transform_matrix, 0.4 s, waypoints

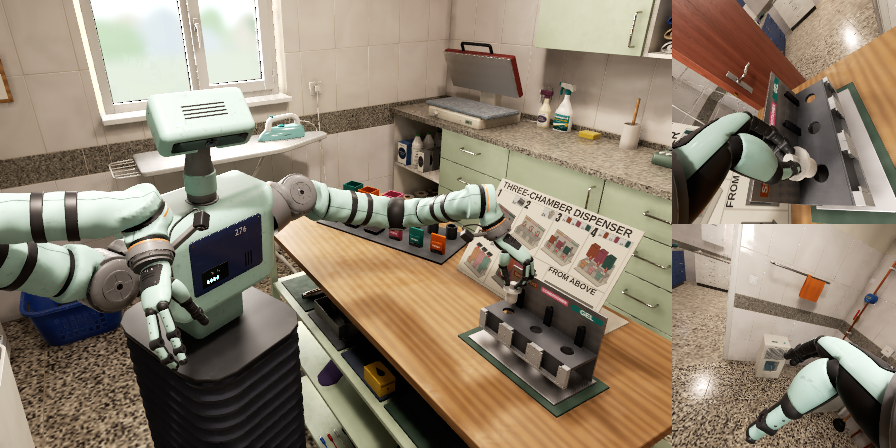R 350 -260 339, 43 20 -88, 59 -80 11, 81, tips 13 -10 103, 18 89 104, 3 90 105. L 556 424 161, 0 0 -100, -99 -13 0, 8, tips 13 -30 105, 18 -50 105, 3 -51 105. Base. Camera 853 -535 760, -59 69 -43, 77 64 -3
right matrix: 0.686 0.587 0.430 0.350 0.564 -0.802 0.195 -0.260 0.460 0.109 -0.881 0.339; gripper: 0.081; thumb: 0.013 -0.010 0.103; index: 0.018 0.089 0.104; middle: 0.003 0.090 0.105
left matrix: 0.132 -0.991 -0.004 0.556 -0.991 -0.132 0.004 0.424 -0.004 0.004 -1.000 0.161; gripper: 0.008; thumb: 0.013 -0.030 0.105; index: 0.018 -0.050 0.105; middle: 0.003 -0.051 0.105
base: 0.000 0.000 0.000

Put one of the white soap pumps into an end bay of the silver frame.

right matrix: 0.686 0.587 0.430 0.350 0.564 -0.802 0.196 -0.261 0.460 0.108 -0.881 0.339
left matrix: 0.132 -0.991 -0.002 0.557 -0.991 -0.132 0.004 0.423 -0.004 0.001 -1.000 0.142; gripper: 0.000; thumb: 0.014 -0.045 0.099; index: 0.017 -0.041 0.101; middle: 0.004 -0.046 0.103
